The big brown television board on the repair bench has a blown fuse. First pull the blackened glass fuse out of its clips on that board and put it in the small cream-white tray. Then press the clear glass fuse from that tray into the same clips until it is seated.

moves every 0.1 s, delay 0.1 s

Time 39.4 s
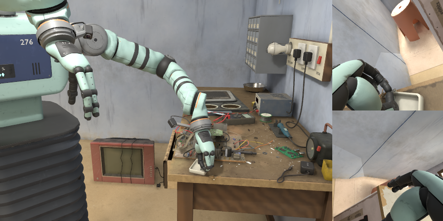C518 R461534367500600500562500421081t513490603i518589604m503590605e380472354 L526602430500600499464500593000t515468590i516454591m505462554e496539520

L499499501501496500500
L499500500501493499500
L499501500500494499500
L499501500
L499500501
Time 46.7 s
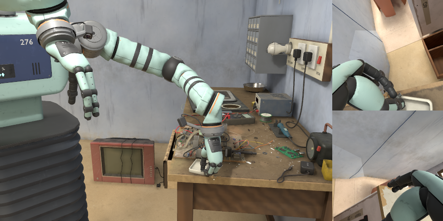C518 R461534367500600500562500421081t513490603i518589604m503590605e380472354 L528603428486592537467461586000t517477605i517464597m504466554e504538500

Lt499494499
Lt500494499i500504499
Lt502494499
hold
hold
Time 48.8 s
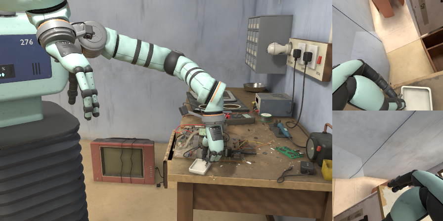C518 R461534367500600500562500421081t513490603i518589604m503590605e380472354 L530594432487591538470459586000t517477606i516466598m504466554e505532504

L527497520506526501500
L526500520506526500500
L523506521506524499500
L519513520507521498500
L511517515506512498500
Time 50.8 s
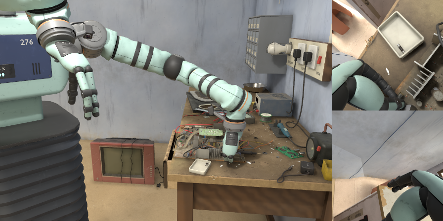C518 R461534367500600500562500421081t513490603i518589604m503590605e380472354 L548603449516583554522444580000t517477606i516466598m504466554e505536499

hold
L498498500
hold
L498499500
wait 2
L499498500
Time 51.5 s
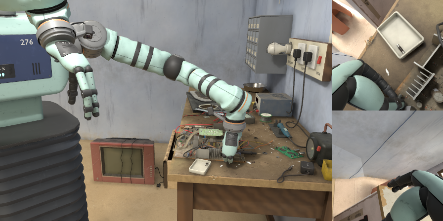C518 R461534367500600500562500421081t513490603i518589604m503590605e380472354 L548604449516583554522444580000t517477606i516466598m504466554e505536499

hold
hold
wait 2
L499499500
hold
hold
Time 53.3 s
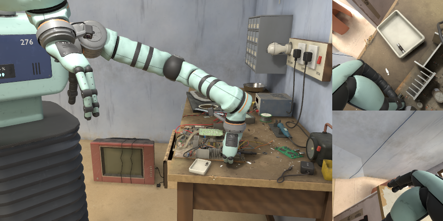C518 R461534367500600500562500421081t513490603i518589604m503590605e380472354 L548604449516583554522444580000t518477606i516466598m504466554e505536499

hold
hold
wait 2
L498497500
hold
hold
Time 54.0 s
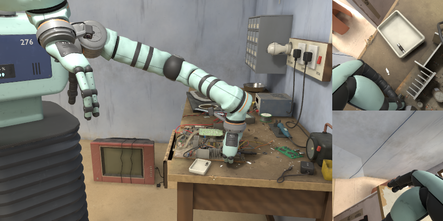C518 R461534367500600500562500421081t513490603i518589604m503590605e380472354 L548604449516583554522444580000t518477606i516466598m504466554e505536499

hold
hold
hold
L499498501
hold
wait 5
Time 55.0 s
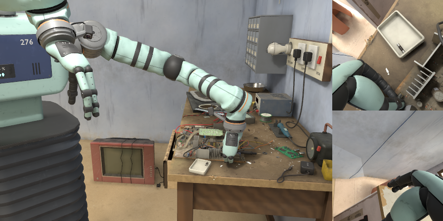C518 R461534367500600500562500421081t513490603i518589604m503590605e380472354 L548604449516583554522444580000t518477606i516466598m504466554e505536499

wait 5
L499499500
hold
hold
hold
hold
L498499501
hold
L499500501
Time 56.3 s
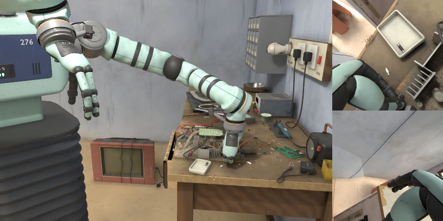C518 R461534367500600500562500421081t513490603i518589604m503590605e380472354 L548604449516583554522444580000t518477606i516466598m504466554e505536499

hold
L499500501
hold
L499500501
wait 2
L499499501
hold
L499498501
hold
L499497500
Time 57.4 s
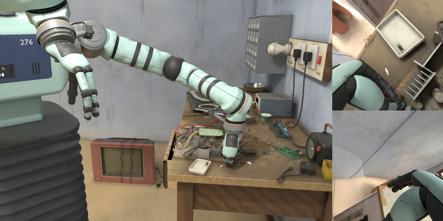C518 R461534367500600500562500421081t513490603i518589604m503590605e381472354 L548604449516583554522444580000t518478606i516466598m504466554e505537499

hold
hold
L498497501
hold
hold
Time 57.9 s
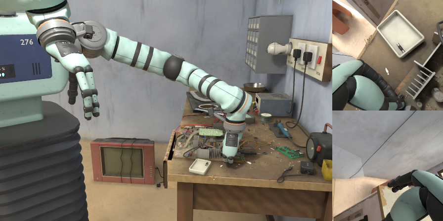C518 R461534367500600500562500421081t513490603i518589604m503590605e380472354 L548604449516583554522444580000t518477606i516466598m504466554e505536499

hold
L499497500
hold
L499497500
hold
L498496500
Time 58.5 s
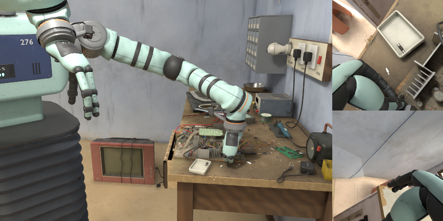C518 R461534367500600500562500421081t513490603i518589604m503590605e380472354 L548604449516583554522444580000t518477606i516466598m504466554e505536499

hold
hold
L499498500
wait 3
L499499501
hold
hold
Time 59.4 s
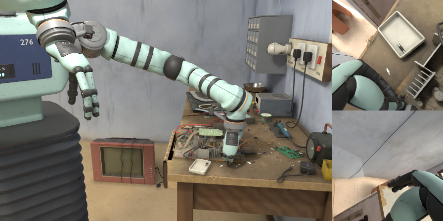C518 R461534367500600500562500421081t513490603i518589604m503590605e380472354 L548603449516583554522444580000t518477606i516466598m504466554e505536499

L498499500
hold
hold
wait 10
L499499500
hold
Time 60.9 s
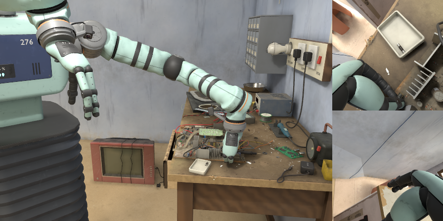C518 R461534367500600500562500421081t513490603i518589604m503590605e380472354 L548604449516583554522444580000t518477606i516466598m504466554e505536499

L499498501
hold
hold
hold
L498497500
L498496500
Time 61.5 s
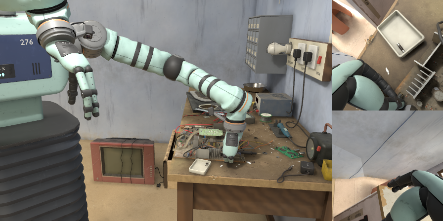C518 R461534367500600500562500421081t513490603i518589604m503590605e380472354 L548604449516583554522444580000t518477606i516466598m504466554e505536499

L499494500
L499493500500500501500
L498492500
L498492500500500501500
hold
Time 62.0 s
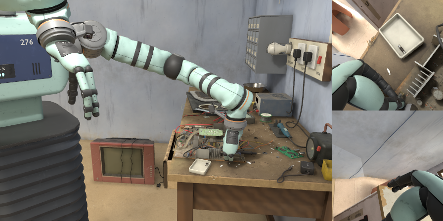C518 R461534367500600500562500421081t513490603i518589604m503590605e380472354 L548601449515583554523444580000t518477606i516466598m504466554e505535499

L499497501
hold
hold
L499500500
L499502500
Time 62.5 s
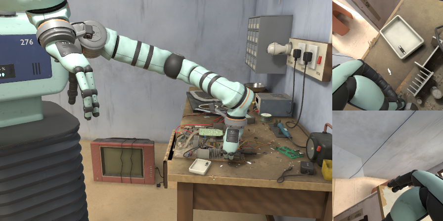C518 R461534367500600500562500421081t513490603i518589604m503590605e380472354 L548601449514583554523445580000t518477606i516466598m504466554e505535499

L499502500
L498501501500500499500
L498501500
L499501500
hold
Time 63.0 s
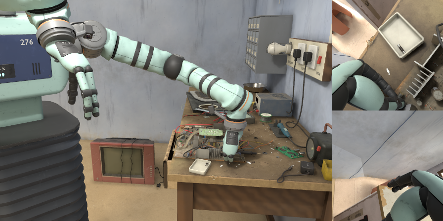C518 R461534367500600500562500421081t513490603i518589604m503590605e380472354 L548603449515583554523444580000t518477606i516466598m504466554e505536499

L499499500
hold
L498499501
hold
hold
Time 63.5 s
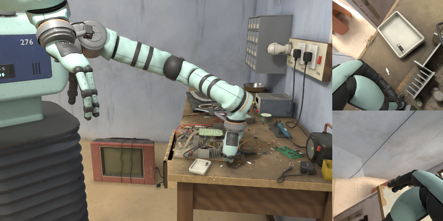C518 R461534367500600500562500421081t513490603i518589604m503590605e380472354 L548604449515583554523444580000t518477606i516466598m504466554e505536499

hold
L499498500
hold
hold
hold
hold
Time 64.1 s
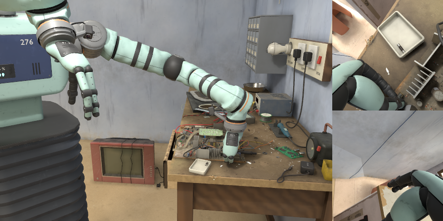C518 R461534367500600500562500421081t513490603i518589604m503590605e380472354 L548604449515583554523444580000t518477606i516466598m504466554e505536498

hold
L498499500
hold
hold
hold
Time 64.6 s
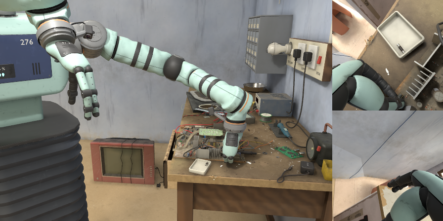C518 R461534367500600500562500421081t513490603i518589604m503590605e380472354 L548604449515583554523444580000t518477606i516466598m504466554e505536498

hold
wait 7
L499499501
hold
hold
Lt498499499i500499500
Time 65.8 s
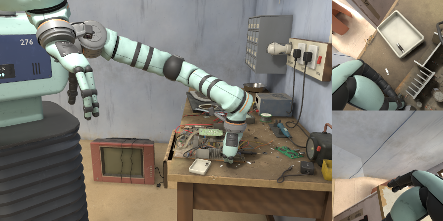C518 R461534367500600500562500421081t513490603i518589604m503590605e380472354 L548604449515583554523444580000t518477606i516466598m504466554e505536498

Lt497499498i500497500
Li500496501
Lt497498498i500497500
Lt499496499i500500499
Lt500495499i500502497
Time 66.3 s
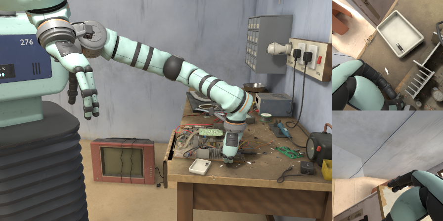C518 R461534367500600500562500421081t513490603i518589604m503590605e380472354 L548604449515583554523444580000t516477604i516463598m504466554e505536499

Lt502494500i501506496
Lt502494500i501506496
Li501505498
Lt502494500
Li500504499
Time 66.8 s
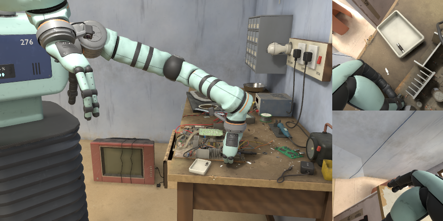C518 R461534367500600500562500421081t513490603i518589604m503590605e380472354 L548604449515583554523444580000t518477605i516465596m504466554e505536498

hold
Li501507495
Lt500496499i499507495
Lt499496498
Lt499497498i500507495
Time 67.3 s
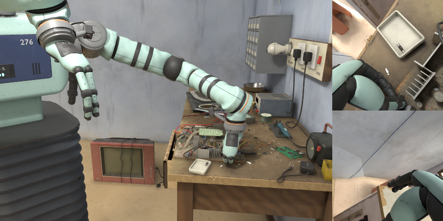C518 R461534367500600500562500421081t513490603i518589604m503590605e380472354 L548604449515583554523444580000t519478606i517466597m504466554e505536498

Lt498497498i499506495
Lt498494497
hold
hold
hold
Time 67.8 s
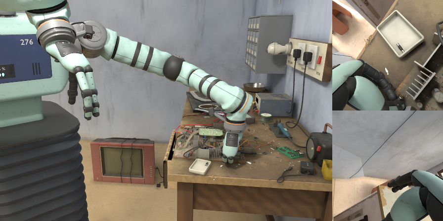C518 R461534367500600500562500421081t513490603i518589604m503590605e380472354 L548604449515583554523444580000t516480604i517468595m504466554e505536498

hold
L499497499500497500500
L499496499500494500500
L500495499500492500500
L501494499500491500500
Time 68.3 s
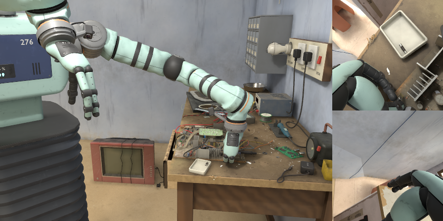C518 R461534367500600500562500421081t513490603i518589604m503590605e380472354 L548604449511583555518444581000t516480604i517468594m504466554e505536498

L500495500500493500500
hold
hold
L499498501496498500500
L499498501493496500500
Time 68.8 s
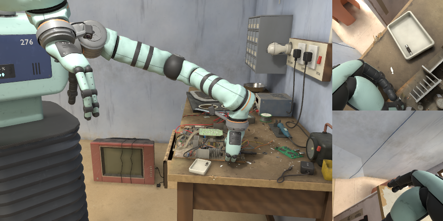C518 R461534367500600500562500421081t513490603i518589604m503590605e380472354 L548603449506583555511445583000t515480604i517468594m504466554e505536498

L499499501493495500500
L500499501494496500500
L500499500496497500500
L499500500
L498500500499500499500
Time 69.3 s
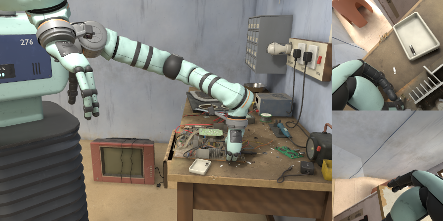C518 R461534367500600500562500421081t513490603i518589604m503590605e380472354 L549603449502589546505454588000t515480604i517468594m504466554e504536502

L498500500
L499499501499500500500
hold
hold
L498499500
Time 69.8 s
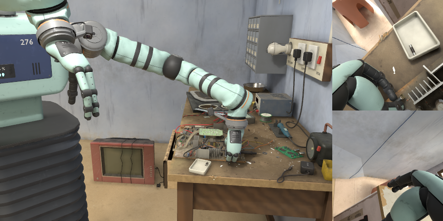C518 R461534367500600500562500421081t513490603i518589604m503590605e380472354 L549604449503589545505455589000t515480604i517468594m504466554e504536503

hold
L499499500
L499499500
hold
hold
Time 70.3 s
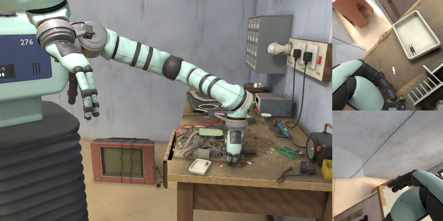C518 R461534367500600500562500421081t513490603i518589604m503590605e380472354 L549605449503589545505455589000t515480604i517469594m504466554e504537502

hold
L498498500
hold
hold
Lt502499501i500499500
hold
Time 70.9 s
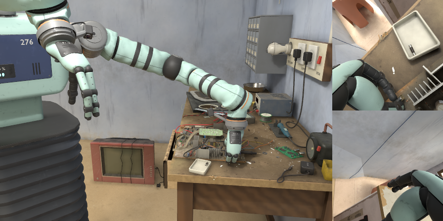C518 R461534367500600500562500421081t513490603i518589604m503590605e380472354 L548605449503589545505455589000t515480604i517469594m504466554e504537502

Lt502497502i501498500
Lt502496501i500499499
Lt502495500
Lt502495498i500501500
Lt502498498
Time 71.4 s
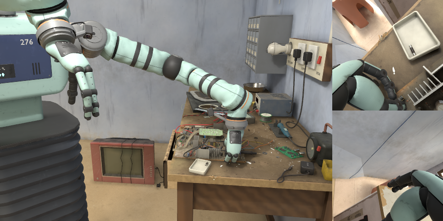C518 R461534367500600500562500421081t513490603i518589604m503590605e380472354 L548604449503589545505455589001t517480606i517467593m504466554e504536502

Lt502501498
Lt501502498i500501500
Lt501502498
Lt502500499
Lt502498501i500501500
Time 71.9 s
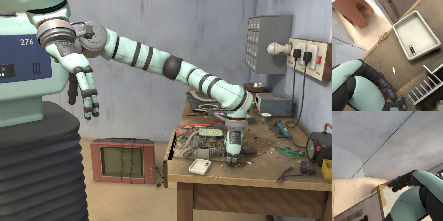C518 R461534367500600500562500421081t513490603i518589604m503590605e380472354 L548605449503589545505455589002t519482603i517468594m504466554e504537502

Lt502496501
hold
hold
Lt501501501i500498502
hold
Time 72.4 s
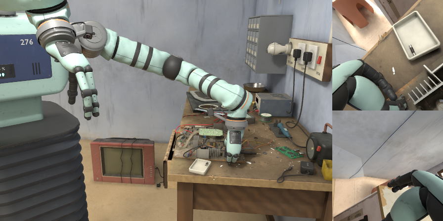C518 R461534367500600500562500421081t513490603i518589604m503590605e380472354 L548604449503589545505455589001t520480605i517468594m504466554e504537502

Li500498502
Lt501500500i500498502
hold
Li500500501
Lt499500500i500501499
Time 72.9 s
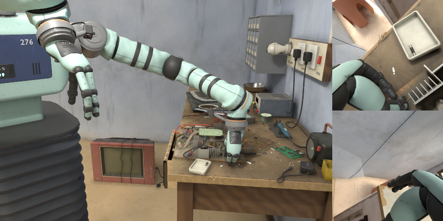C518 R461534367500600500562500421081t513490603i518589604m503590605e380472354 L548605449503589545505455589003t521482605i517466597m504466554e504537502

Lt498499500
Lt497499500
Lt496499500
hold
hold
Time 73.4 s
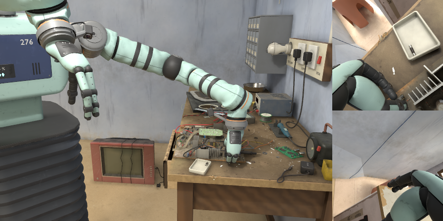C518 R461534367500600500562500421081t513490603i518589604m503590605e380472354 L548605449503589545505455589003t519481605i517467596m504466554e504537502

hold
Lt499500500
Lt501500500
L498498500499503500500t502500500
L497497500499506500500t503500500
L497496500499506499500t503500500
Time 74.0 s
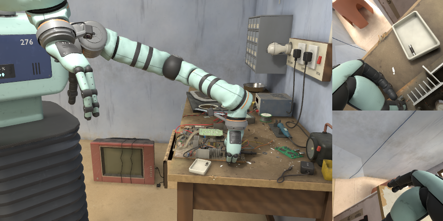C518 R461534367500600500562500421081t513490603i518589604m503590605e380472354 L548604449504589545507455589003t518481605i517467596m504466554e504537503

hold
L498498500500500500500
Lt497499500
L499498500t494498500
Lt494499500
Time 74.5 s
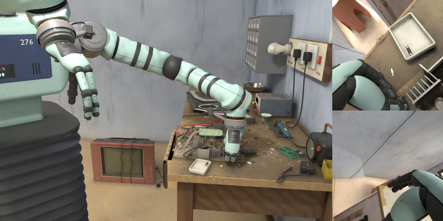C518 R461534367500600500562500421081t513490603i518589604m503590605e380472354 L548604449506590544511456589003t520482605i517467596m504466554e504537503

Lt497500500
Lt501501499
Lt503502499
Lt503504500
hold
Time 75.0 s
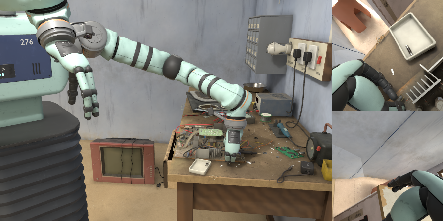C518 R461534367500600500562500421081t513490603i518589604m503590605e380472354 L548604449506590544511456589003t516481605i517467596m504466554e504537503

hold
hold
Lt501500501
Lt501499501
Lt501498501
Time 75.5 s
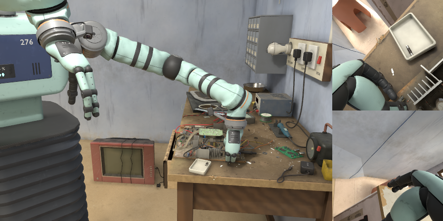C518 R461534367500600500562500421081t513490603i518589604m503590605e380472354 L548604449506590544511456589005t518483605i517467596m504466554e504537503

Lt499498500
Lt499498499
L498497500
L498495500t499499498
L498494498t498498497
L498492497t498499498
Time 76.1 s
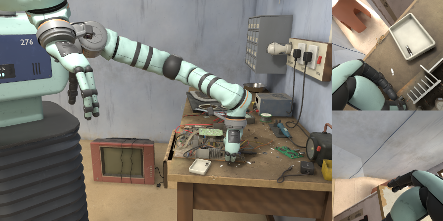C518 R461534367500600500562500421081t513490603i518589604m503590605e380472354 L548604449506590544511456589003t518481605i517467596m504466554e504536503

L498489497t498499499
L498485497
L498482497t501500502i500499501
L498482498
L498483501495500501500
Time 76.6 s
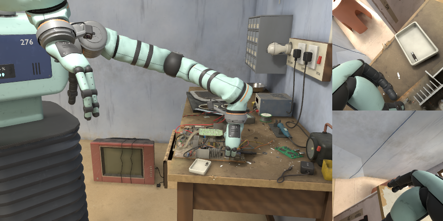C518 R461534367500600500562500421081t513490603i518589604m503590605e380472354 L547598447506590544511456589002t515481604i517467596m504466554e505533504

L498483504490500501500t501500500
L499484507487500501500
L500485507486500502500
L500489504490500502500
hold
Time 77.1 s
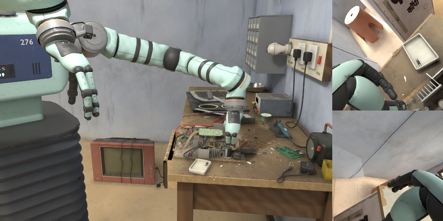C518 R461534367500600500562500421081t513490603i518589604m503590605e380472354 L547590448504596527512473595002t517481605i517466597m504466554e503530512

hold
hold
Li500499500
L498498501t506496500i501492504m500501503
Lt528482495i503466509m500500522
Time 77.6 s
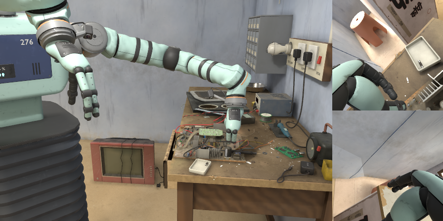C518 R461534367500600500562500421081t513490603i518589604m503590605e380472354 L548589448503597524512476596002t517481605i517466597m504466554e503530513

Lt539465482i505436500m499471549
Lt531451468i504432485m499421540
Lt504447461i502454481m499407508
Lt489463473i501475481m500434483
Lt490484489i500492493m500481489
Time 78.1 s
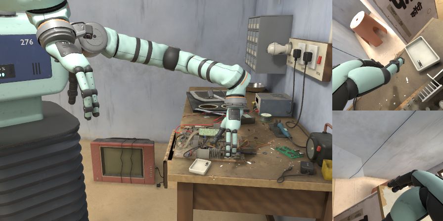C518 R461534367500600500562500421081t513490603i518589604m503590605e380472354 L548589448503597524512476596024t561431574i522392592m503398605e503530513

Lt495498500i498502503m500501500
Lt498509507i494524518m500531514
Lt492521511i492551522m500567501
Lt483532508i495566514m501577471
Lt473538498i498551503m502550456
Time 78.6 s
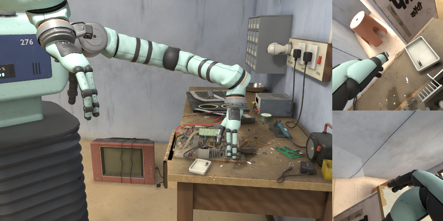C518 R461534367500600500562500421081t513490603i518589604m503590605e380472354 L548589448503597524512476596000t547423571i516407602m503413607e503530513

Lt479529496i501527497
Lt487516495i500508498
Lt494507498i500504499m500501496
Lt497502498
L499503502499500500500i500502499m500500499
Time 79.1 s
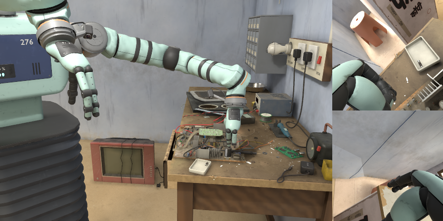C518 R461534367500600500562500421081t513490603i518589604m503590605e380472354 L548589448503597524512476596000t520462569i514458605m505463563e503530513

L499509505498500500500t499501499
L499511507t498501499i500501500
L499512507498500500500
L499512505
L499511504
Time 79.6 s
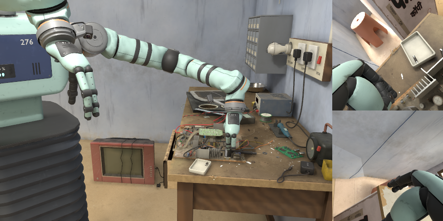C518 R461534367500600500562500421081t513490603i518589604m503590605e380472354 L548595451503598521512479597000t518463567i514459605m505463562e501533514

L499508502
L499506500
L499503500
hold
hold
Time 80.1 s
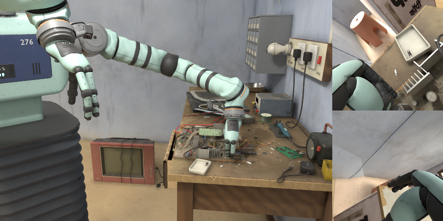C518 R461534367500600500562500421081t513490603i518589604m503590605e380472354 L548600451503598521512479597000t517463567i514460605m505463562e501536514

L498498501
hold
L499499501
hold
L498499501
